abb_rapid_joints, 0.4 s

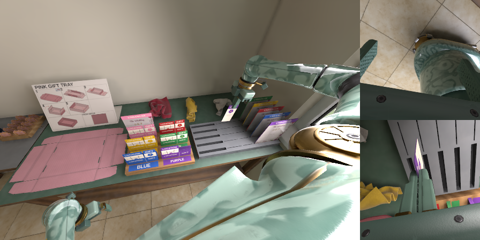R joints 64 89 -71 93 120 -91 -38, 373 -546 1008, 4 7 -100, -93 37 -1, 0. L joints 1 5 -1 95 41 -111 38, 346 264 736, 0 0 -100, 0 -100 0, 110. Torso joints 399. Base. Head -32 48. Camera 113 -42 1435, 57 -35 -74, -53 -85 0
T_ROB_R: MoveAbsJ [64.2,89.1,-71.1,93.4,119.9,-91.0,-37.9], vmax, fine, tool0;
T_ROB_R: g_MoveTo 0.0;
T_ROB_L: MoveAbsJ [0.8,5.4,-1.3,94.7,41.2,-110.9,37.8], vmax, fine, tool0;
T_ROB_L: g_MoveTo 110.0;
Set_torso [399.1];
Set_base [0.0,0.0,0.0];
Set_head [-32.0,48.0];

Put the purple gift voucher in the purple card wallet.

T_ROB_R: MoveAbsJ [63.2,90.7,-69.1,112.0,120.3,-86.5,-23.4], vmax, fine, tool0;
Set_base [-0.1,-0.1,0.0];
